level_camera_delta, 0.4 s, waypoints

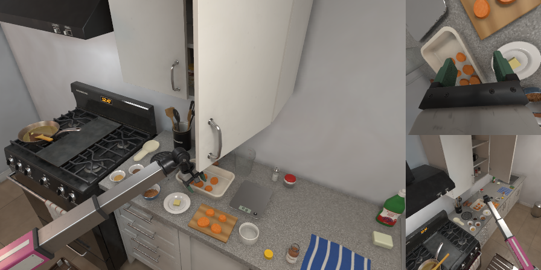R -29 958 918, 39 92 -7, -73 27 -62, 74. Camera 1098, 0 58 81, 100 0 0

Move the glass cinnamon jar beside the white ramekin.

R616502407487476493500
